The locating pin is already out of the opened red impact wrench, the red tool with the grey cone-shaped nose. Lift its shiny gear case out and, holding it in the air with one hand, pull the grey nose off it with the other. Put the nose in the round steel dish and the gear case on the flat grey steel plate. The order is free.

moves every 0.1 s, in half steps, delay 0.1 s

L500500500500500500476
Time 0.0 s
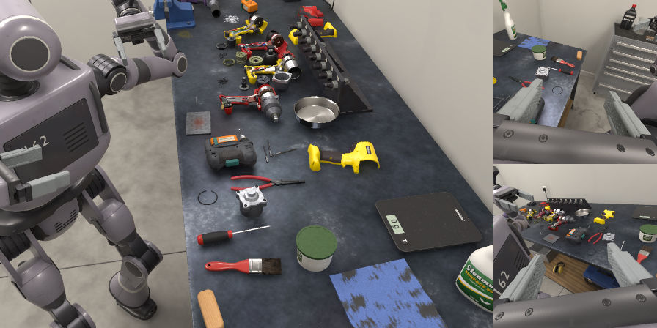C543 R408643401565526571573500432094e351696349 L433642504536537414407504463094e436686574

L509502502501500501500
L526506507504502501500
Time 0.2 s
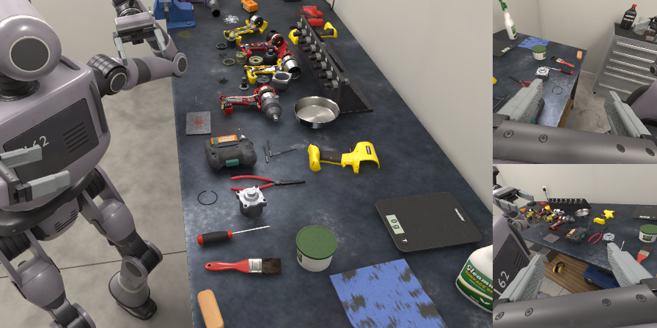C543 R408643401565526571573500432094e351696349 L434642504536537414407504463094e436686574

L549512514509502502500
L574518523514502505500
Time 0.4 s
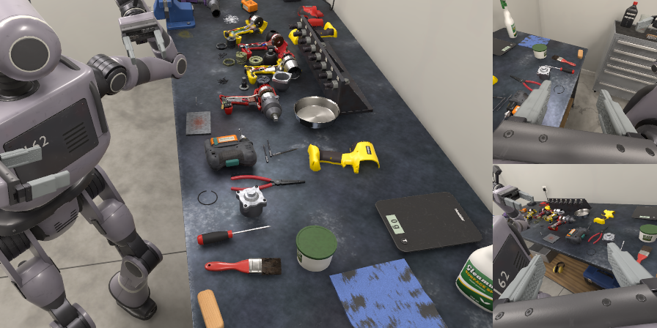C543 R408643401565526571573500432094e351696349 L437643505534539415407504464070e436687574

L591522528519504506500
L601526531519504506500
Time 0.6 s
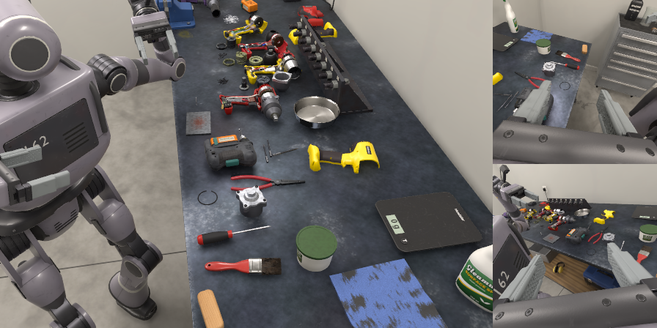C543 R408643401565526571573500432094e351696349 L445645508532545417406504466070e435689574

L603530535520504505500
L601532537522504506500
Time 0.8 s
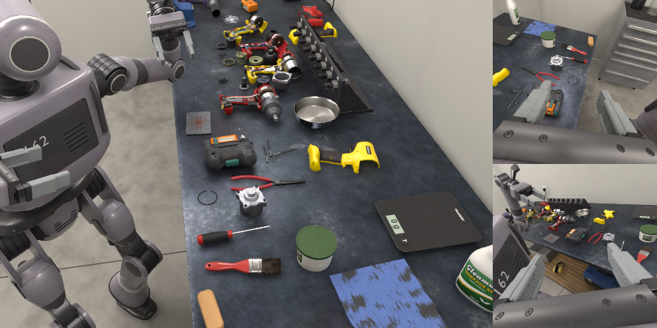C543 R408643401565526571573500432094e351696349 L456648511530551419405504468070e434689574

L599536540523504507500e501474511
L599538543522504506500
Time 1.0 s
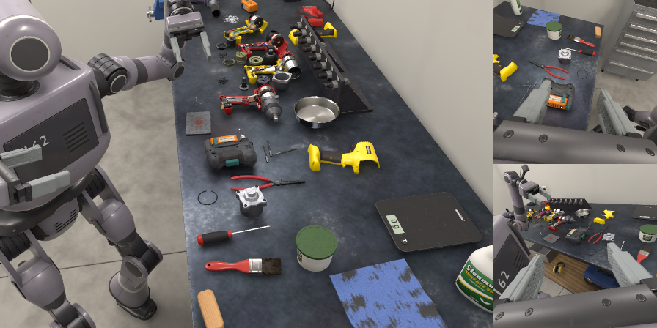C543 R408643401565526571573500432094e351696349 L467651515526558423405504470070e434687575

L596542546522504506500
L593546549523504504500
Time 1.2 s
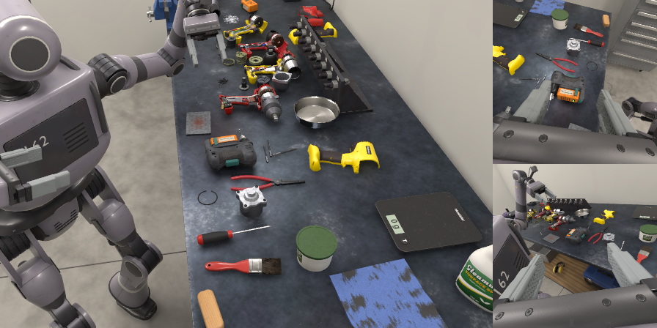C543 R408643401565526571573500432094e351696349 L477655520523564427404503472070e434684576

L588550552523504504500
L585554555522504506500
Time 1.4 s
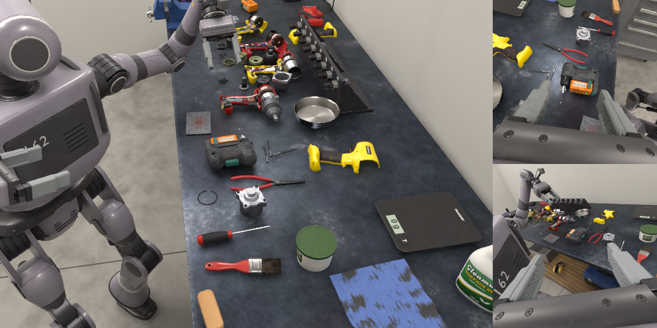C543 R408643401565526571573500432094e351696349 L486660525520570432403503475070e436681576

L580558558523504507500
L577562561524504506500
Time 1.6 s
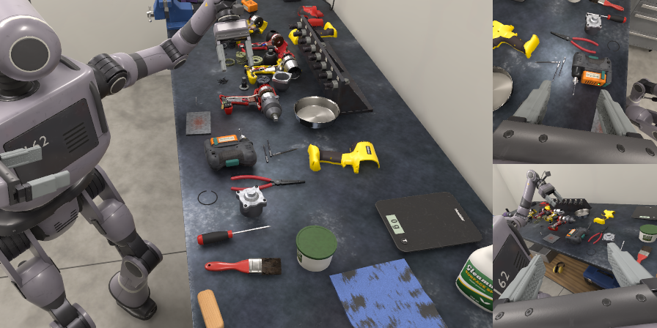C543 R408643401565526571573500432094e351696349 L495666531517576437403502477070e437678577

L570566563523504504500
L562568566520504505500
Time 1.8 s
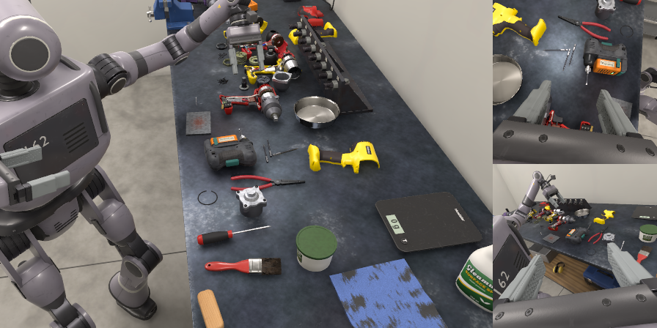C543 R408643401565526571573500432094e351696349 L502673537514581443402502479070e439674576

L555570568520502505500
L549570565520502505500
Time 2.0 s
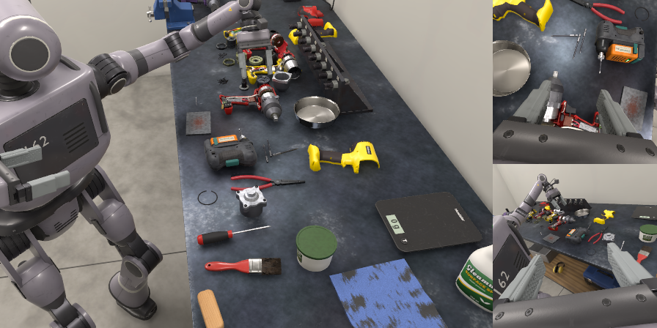C543 R408643401565526571573500432094e351696349 L508681544511585449402501480070e440672576

L537558555516504503500
L523542540511502502500
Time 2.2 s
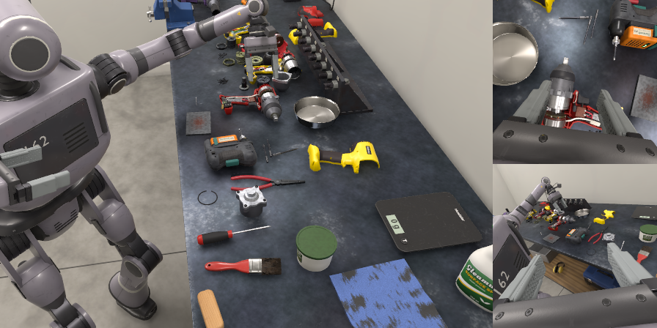C543 R408643401565526571573500432094e351696349 L513688551508589455402500481070e442669576

L514522523507500501500
L506508508
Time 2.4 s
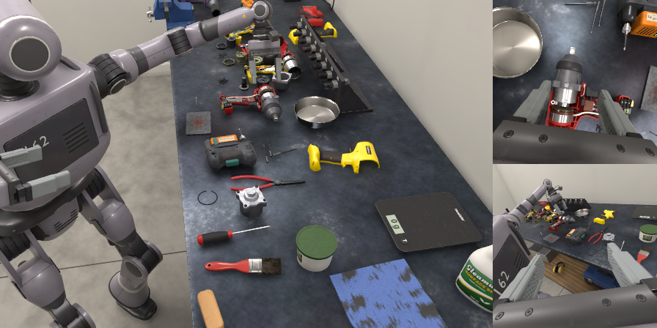C543 R408643401565526571573500432094e351696349 L515692555507590458402500482070e443667575

hold
hold
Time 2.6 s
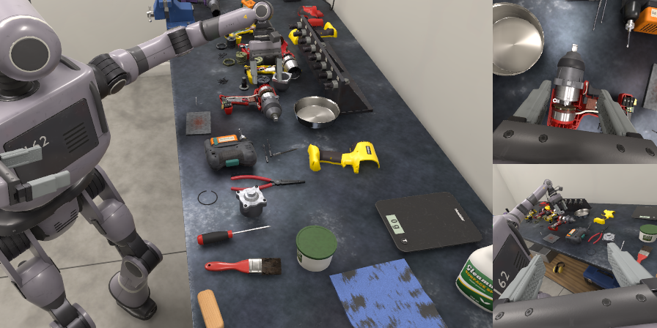C543 R408643401565526571573500432094e351696349 L515692555507591458402500482070e444666575

L500502500
L504512498
L508524497
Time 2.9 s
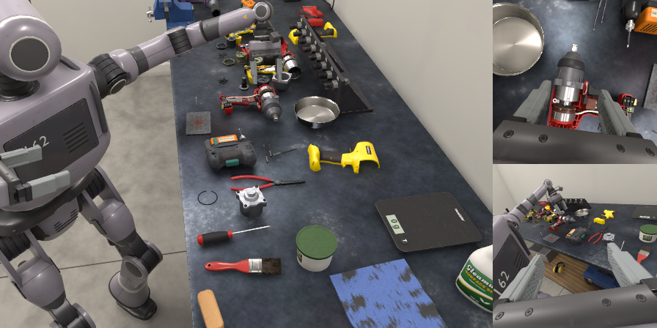C543 R408643401565526571573500432094e351696349 L515693555507591458402500482070e443666575

L511536497
L512544495
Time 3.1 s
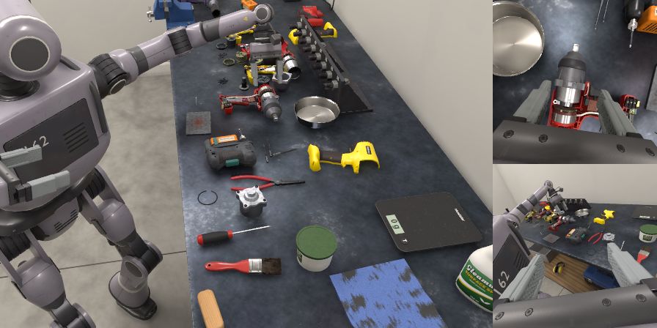C543 R408643401565526571573500432094e351696349 L516695555507591458402500482070e443667575

L509544492
L507538490
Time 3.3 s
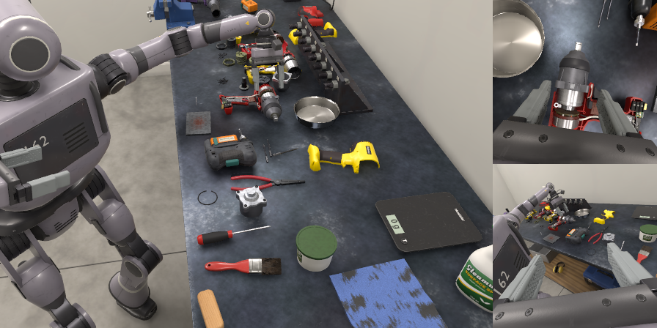C543 R408643401565526571573500432094e351696349 L517700554507591458402500482070e444667575

L505534488
L504530487e499498501
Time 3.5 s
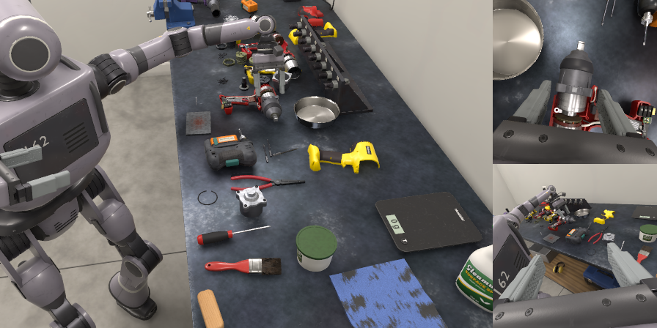C543 R408643401565526571573500432094e351696349 L518704553507591458402500482070e443667575

L502522489e499496501
L501514493e496498502
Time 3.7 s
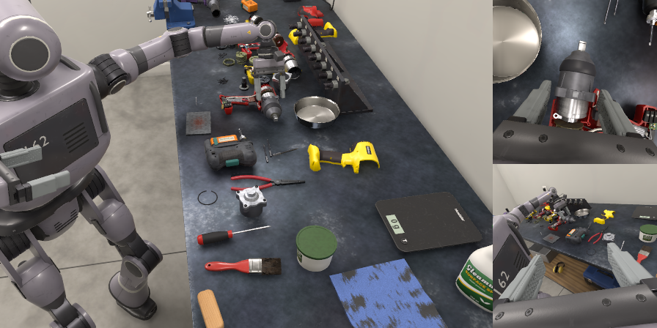C543 R408643401565526571573500432094e351696349 L519707552507591458402500482070e443667575

L500508497
hold
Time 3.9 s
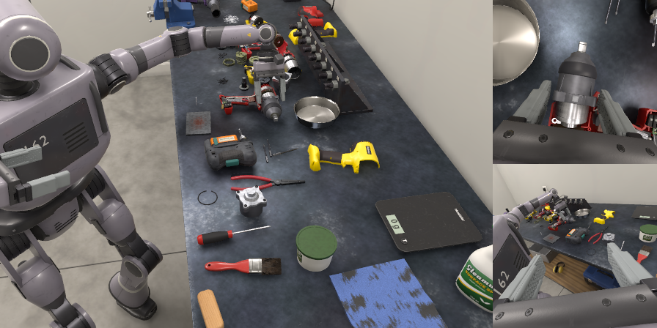C543 R408643401565526571573500432094e351696349 L519709551507591458402500482070e443667575

hold
L500500500500500500474
hold
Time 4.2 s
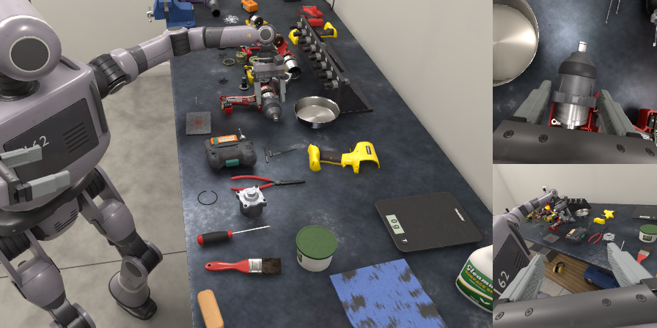C543 R408643401565526571573500432094e351696349 L519709551507591458402500482070e443667575

hold
hold
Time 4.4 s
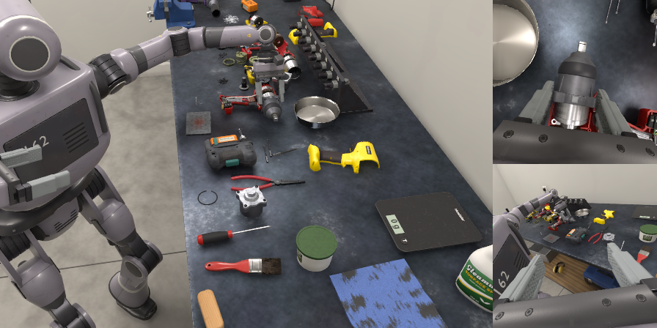C543 R408643401565526571573500432094e351696349 L519709551508591458402500482059e443667575

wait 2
R500500500500500500486 L501502496
L502500491
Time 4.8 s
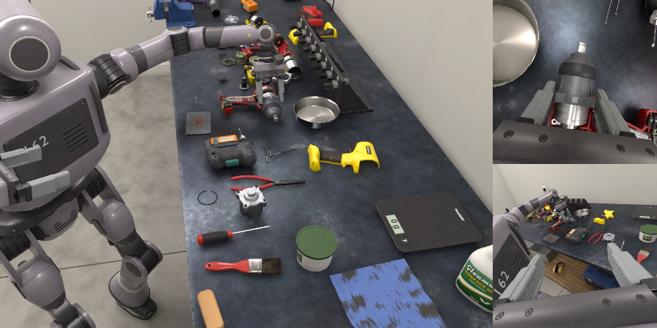C543 R408643401565526571573500432094e351696349 L519709551507591458402500482059e443667575

L503498484
L504498477
